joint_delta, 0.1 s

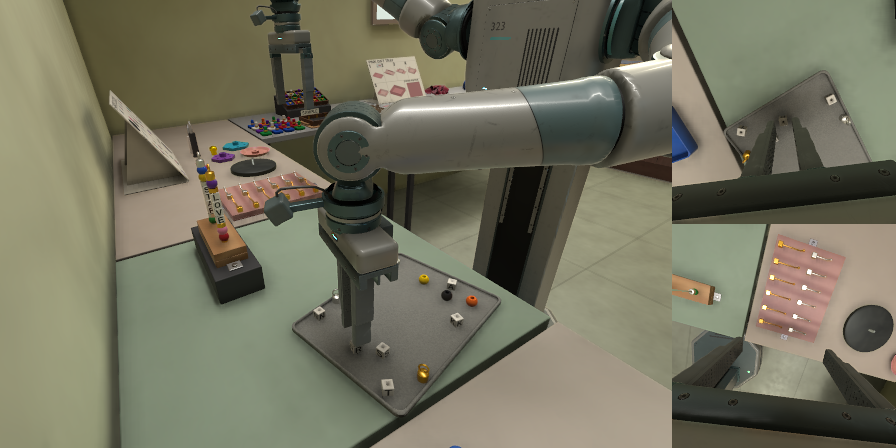R joints -19 125 14 121 116 -67 36, 459 -422 254, 0 0 -100, 0 -100 0, 128. L joints 80 20 -87 65 -98 86 -152, 741 142 47, 0 0 -100, -29 -96 0, 26. Torso joints 689. Base. Camera 970 408 400, -53 -70 -47, -78 62 -4

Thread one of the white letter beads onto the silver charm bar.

L498499499498499497499500 B500500500
